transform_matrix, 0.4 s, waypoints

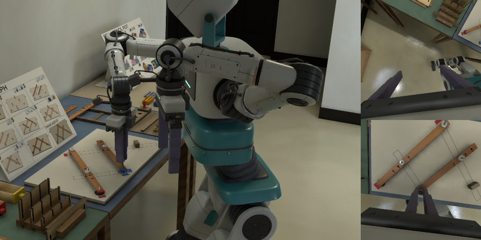R 343 -94 70, 0 0 -100, -55 -83 0, 17. L 282 403 321, 0 0 -100, 0 -100 0, 128. Base. Camera 529 1625 942, -20 -90 -39, -98 20 4
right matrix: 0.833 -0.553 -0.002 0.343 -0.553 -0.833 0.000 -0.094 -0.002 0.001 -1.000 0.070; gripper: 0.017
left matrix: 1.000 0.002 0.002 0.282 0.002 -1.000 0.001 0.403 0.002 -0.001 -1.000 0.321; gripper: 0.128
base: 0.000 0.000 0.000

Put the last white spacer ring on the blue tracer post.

right matrix: 0.833 -0.554 0.000 0.344 -0.554 -0.833 0.002 -0.095 -0.001 -0.002 -1.000 0.068; gripper: 0.000
left matrix: 1.000 0.002 0.002 0.282 0.002 -1.000 0.000 0.403 0.002 0.000 -1.000 0.321
